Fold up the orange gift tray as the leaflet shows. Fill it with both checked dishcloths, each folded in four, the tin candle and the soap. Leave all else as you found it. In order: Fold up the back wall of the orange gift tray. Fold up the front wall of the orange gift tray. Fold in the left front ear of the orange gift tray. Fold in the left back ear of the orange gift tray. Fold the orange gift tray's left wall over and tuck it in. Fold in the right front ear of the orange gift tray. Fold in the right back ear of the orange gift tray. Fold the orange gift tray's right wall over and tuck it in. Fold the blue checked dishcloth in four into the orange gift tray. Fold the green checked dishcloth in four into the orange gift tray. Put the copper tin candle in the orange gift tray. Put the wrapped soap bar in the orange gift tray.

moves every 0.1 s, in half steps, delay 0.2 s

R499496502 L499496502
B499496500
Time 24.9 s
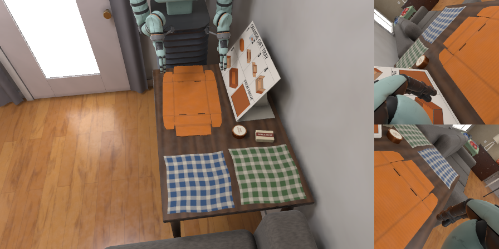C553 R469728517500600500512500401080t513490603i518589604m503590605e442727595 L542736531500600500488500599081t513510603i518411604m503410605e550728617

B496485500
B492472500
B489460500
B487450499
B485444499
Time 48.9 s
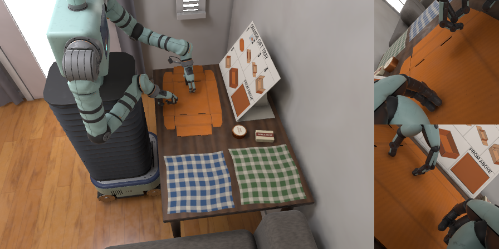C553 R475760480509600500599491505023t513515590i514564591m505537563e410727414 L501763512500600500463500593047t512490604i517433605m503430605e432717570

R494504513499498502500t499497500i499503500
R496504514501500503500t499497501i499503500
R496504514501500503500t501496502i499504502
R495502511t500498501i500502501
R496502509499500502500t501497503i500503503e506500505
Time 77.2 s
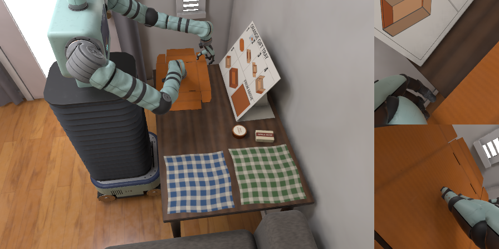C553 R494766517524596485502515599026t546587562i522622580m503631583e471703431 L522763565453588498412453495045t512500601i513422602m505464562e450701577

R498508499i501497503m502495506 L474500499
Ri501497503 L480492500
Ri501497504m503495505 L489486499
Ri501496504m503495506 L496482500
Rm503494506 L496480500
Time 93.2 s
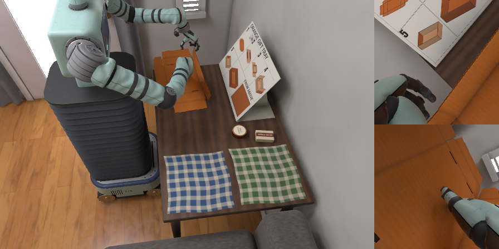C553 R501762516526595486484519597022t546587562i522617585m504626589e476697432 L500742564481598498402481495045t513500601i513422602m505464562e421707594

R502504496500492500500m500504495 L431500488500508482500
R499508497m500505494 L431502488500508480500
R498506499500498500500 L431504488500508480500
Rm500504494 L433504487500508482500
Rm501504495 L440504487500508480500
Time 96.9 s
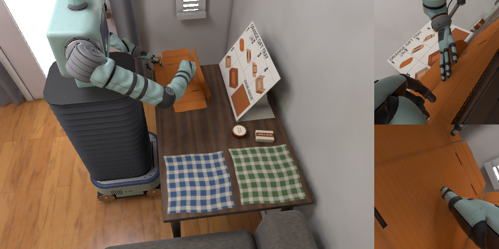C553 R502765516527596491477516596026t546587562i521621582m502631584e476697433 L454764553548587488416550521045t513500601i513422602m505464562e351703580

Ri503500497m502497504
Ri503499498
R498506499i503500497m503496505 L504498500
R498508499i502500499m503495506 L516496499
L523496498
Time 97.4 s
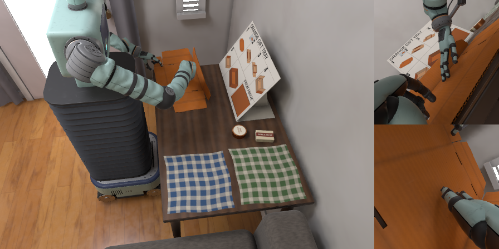C553 R502766516527596491477516596026t546587562i523621578m503631583e476697433 L454764554548587488416550521045t513500601i513422602m505464562e351703580

R500508500i501499501m504493507 L525496498
R500510500i500499502m504493508 L520492500
R498510499492500498500i500499503 L513486501
Rm504493508 L506478501t498499500
Ri499498503m505492509 L504476500
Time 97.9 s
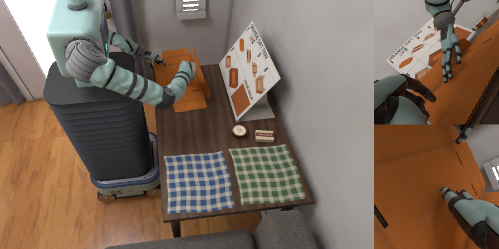C553 R502766516527596492477515596027t546587562i524622577m502631582e475698433 L460763553548587488416550521046t513501601i513422602m505464562e356706582

Ri499498503m505491509 L506476501
R501512498i500498504m506491509 L509474500t498497500
Ri500498504m506491509 L511472496t499497500
Rm507490511 L515472496
L517474497t501496500
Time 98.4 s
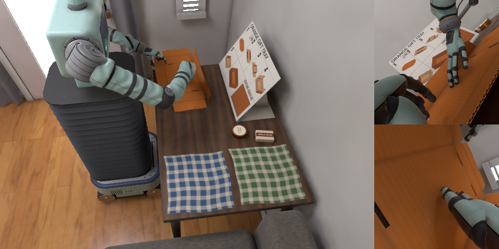C553 R502766517527596492477514596027t546587562i523623578m502631583e475698433 L461757554548587488416550521047t511502601i513422602m505464562e356704584

Ri500497504m507489511 L521474497
Ri500497504m508490510 L523476498t501495500
Ri500496505m508490511 L523478498t501495499
Ri500496505 L525482498
R500514496m508489511 L527484499
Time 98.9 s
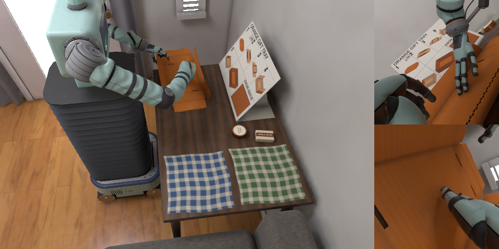C553 R502766517527596493477514596026t546587562i523622580m502630584e475698433 L465752553548587488416550521047t511502601i513422602m505464562e359704587

Ri500495505m509491509 L528486502t500495499
Ri500496505 L528488502
Ri500496505m509491509 L527492504
Ri500495505m509490509 L529494505
Ri500496505m510490509 L529496505
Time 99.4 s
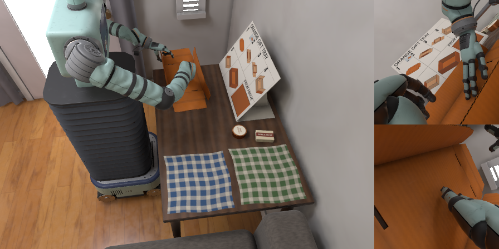C553 R502766517527596493477513596026t546587562i523622580m502630585e475698433 L471749554548587488416550521045t512500601i513422602m505464562e364706590

Rm510490510 L528498502
Ri500495505m510489510 L525502503t497496500
Ri499493507m510488511 L525506503t496495500
L525506503
Ri499495505 L522508504
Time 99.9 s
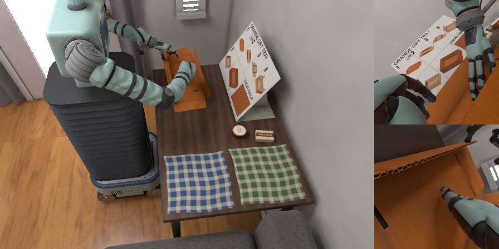C553 R502766517526596493478513597025t546587562i523621581m503630585e475698433 L478750555548587488416549521044t513499601i513422602m505464562e370707592

L518508504
L514508502
L513508501
L513506501
Rm511488510 L513506501499500497500
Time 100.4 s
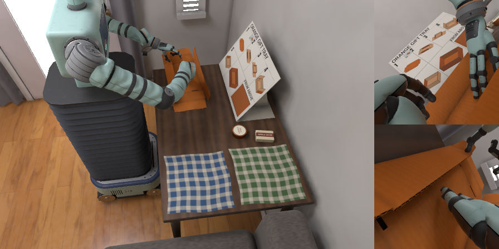C553 R502766517527596493478513597025t546587562i522621581m503629585e475698433 L481751556548587488415549521043t513498601i513422602m505464562e375709592

hold
Lt496497500
Rm511488511
hold
L506504501
Ri500495505m512488511 L500498500
L492490498t497498500
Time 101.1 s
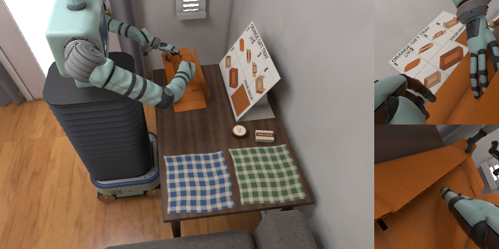C553 R501766517527596493478513597025t546587562i522621581m503629585e475698433 L482751556547587488415549520043t513499601i513422602m505464562e375709592

L482486496t497498500
Ri499495506 L474488494t497499500
L470492493
R498512495 L468494494t498501500
Rm511487511 L466498493
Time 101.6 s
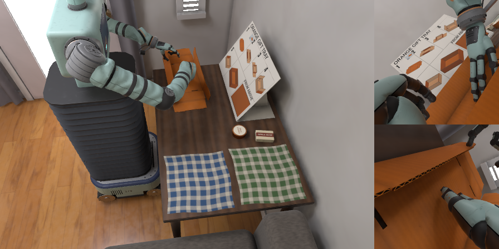C553 R502766517526596493478513597025t546587562i523621581m504629585e475698433 L479749555548587488416550520041t511496601i513422602m505464562e371707591

L468504494t499502500
Ri498495505 L470510497
R499516493 L473510505t502502500
L476512518t503502500
R501514494 L481514531
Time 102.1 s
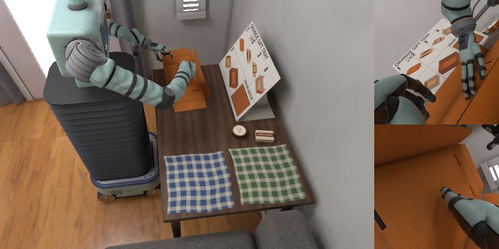C553 R502766517526596493478513597025t546587562i523620582m504629586e475698433 L470749554549587488416550520043t509498601i513422602m505464562e362705588

L485512542t502501500
Rm510488511 L486508549
R499514493i498496505 L489502552
L492500545
L496498522
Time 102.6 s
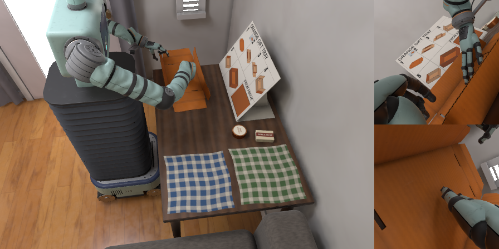C553 R502766517526596493478513597024t546587562i523620582m504629586e475698433 L464753563549586487416550520045t512500601i513422602m505464562e358699592

Ri498496504m510488510
Ri497496505
Ri497496504
L508496502500506500500
L523494508500516500500
Ri498496504 L533492511500524500500
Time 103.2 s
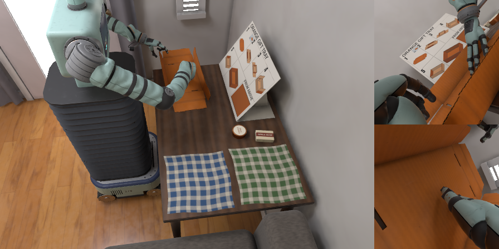C553 R502766517527596493478513597025t546587562i522621581m504629585e475698433 L462753569549586488416550520045t512500601i513422602m505464562e358696595

Ri498495504m510488511 L532490506502528501500
L529488500501528503500
L527486495499528502500t499500500
Ri499496504 L527486490500528500500t499499500
Ri500497504 L528488487502528501500
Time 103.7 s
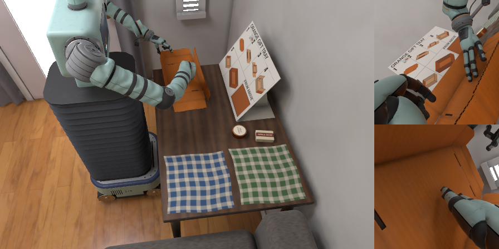C553 R502766517527596493478513597025t546587562i522620581m504629585e475698433 L469752570546587479421550536045t513500601i513422602m505464562e374687610

L527490484501528503500t498499500
L525490479501530503500
Ri500495505 L521490474499530502500t498499500
Ri501496505 L517490473500528500500t499499500
L514492469502528501500t500499500
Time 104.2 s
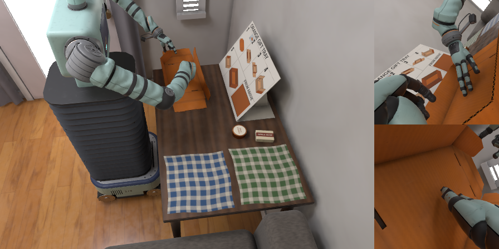C553 R502766517527596493478513597025t546587562i521620581m504629585e475698433 L477750566537587468435549558045t512500601i513422602m505464562e394678618

Rm509487511 L511492467501528503500
Ri501496504 L509494467501528503500
Ri501495505 L504496467502528501500t501499500
L500496467500528500500
Ri501496504m508487511 L496498467500528500500
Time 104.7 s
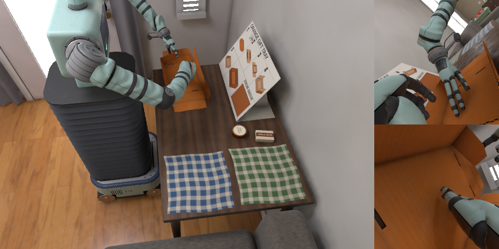C553 R502766517527596493478513597025t546587562i522620582m504629586e475698433 L480748558526588460451548573045t511500601i513422602m505464562e410675618

L494498466502528501500
Ri501497503m508487511 L492498470502528501500t499499500
Rm508487512 L490500473501524503500
Ri502497503m508488511 L492500479
Rm508487512 L494500484500502500500t501499500
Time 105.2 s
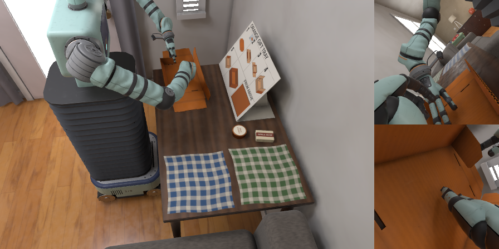C553 R502766517526596493478513597024t546587562i522620582m504628586e475698433 L479748549515588455473547584045t512500601i513422602m505464562e421674616

Rm508487512 L495500487
L495498491
Lt500499500
L499498497t499499500
Rm507487512
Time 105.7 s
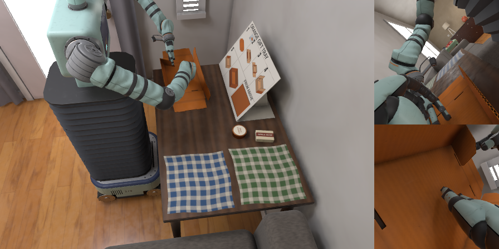C553 R502766517527596493478513597025t546587562i522620581m504629585e475698433 L477749545512588454477547585044t512499601i513422602m505464562e423675616

Lt498500500
Lt498500500
L500498500
L500496504
L502494510t499500500
L506494520
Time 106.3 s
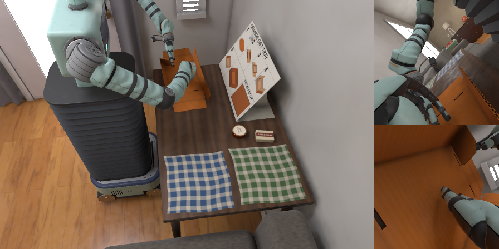C553 R502766517527596493478513597025t546587562i522620581m504629585e475698433 L477749545512588454477547585044t509499601i513422602m505464562e423675616

L509492533
Rm507486512 L507492541t502500500
Ri502497504 L502492543t503501500
L495494544t504501500
Ri502497503m506487512 L490496544t503501500
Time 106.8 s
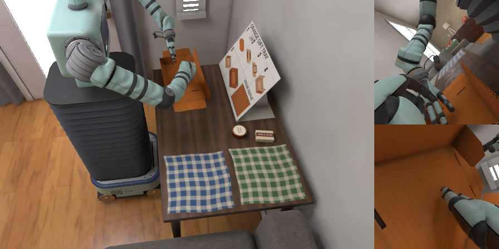C553 R502766517527596493478513597025t546587562i522620581m504629585e475698433 L478748551512588454477547585044t509499601i513422602m505464562e422672617

Ri502497503 L508492539502498501500
L530488534502494501500
L543486531502492501500
L546486528504492502500
L546486524504492502500
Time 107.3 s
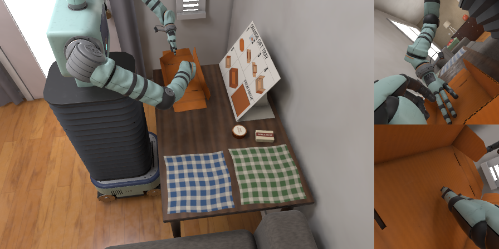C553 R502766517527596493478513597025t546587562i522620582m504629586e475698433 L481746564513588455475547585045t513500601i513422602m505464562e420670618

Ri503497503 L546488519504492500500
L548492516504490500500
L551492513503490499500
L555492510502490501500
Rm506486512 L555494510504490502500
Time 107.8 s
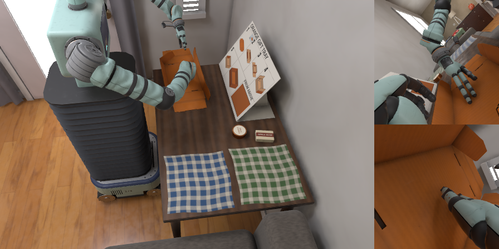C553 R502766517527596493478513597025t546587562i522620581m504629585e475698433 L494744571515590459467544584045t513500601i513422602m505464562e426670616

L555494510504490500500
L554494507503488499500
L552498507502490501500
L552502507503492499500
L547514504
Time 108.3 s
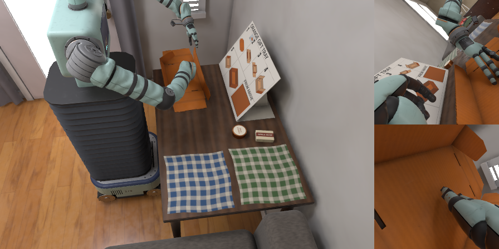C553 R502766517527596493478513597025t546587562i523620581m504629586e475698433 L509743574518591462459542581045t513500601i513422602m505464562e435672611

Ri502498503 L538528500
L517540492
L498544486
L492530489
Rm506486513
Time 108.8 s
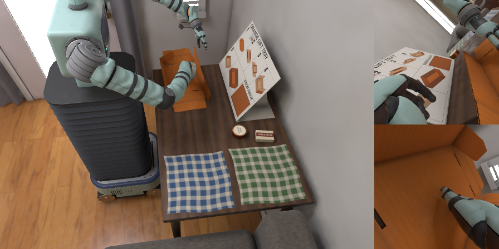C553 R502766517527596493478513597025t546587562i522621581m504629585e475698433 L520749575519591463457542580045t513500601i513422602m505464562e444679603

Ri503498502
hold
L499498497
Rm505487512 L488498501
L476498504
Ri503499501 L470494504
